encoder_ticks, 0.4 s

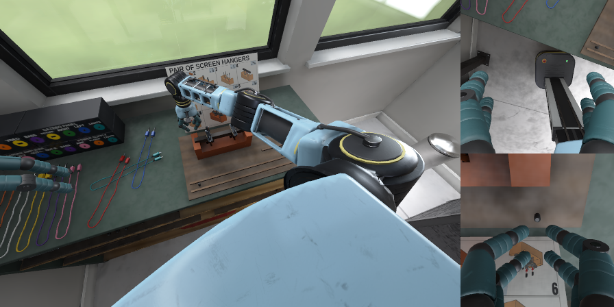R joints 66 12 -60 38 57 -85 -51, 619 -183 72, 0 0 -100, 32 95 0, 18, tips 18 -17 131, 19 18 131, -19 17 131, -19 -16 131. L joints 134 58 -105 121 -59 98 -28, 361 200 379, 0 0 -100, 0 -100 0, 112, tips 19 66 131, 19 -66 131, -19 -66 131, -19 66 131. Torso joints 744. Base. Head -36 58. Camera 110 -40 629, 42 -31 -85, -59 -81 0
2800,2184,1364,2476,2695,1081,1470,18,18,-17,131,19,18,131,-19,17,131,-19,-16,131,3573,2705,854,3425,1380,3160,1734,112,19,66,131,19,-66,131,-19,-66,131,-19,66,131,744,0,0,2048,1636,2713

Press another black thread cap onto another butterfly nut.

2797,2123,1359,2349,2686,1143,1425,19,18,-18,130,19,17,131,-19,16,131,-19,-16,131,3573,2705,854,3425,1380,3160,1734,112,19,66,131,19,-66,131,-19,-66,131,-19,66,131,744,0,0,2048,1636,2713
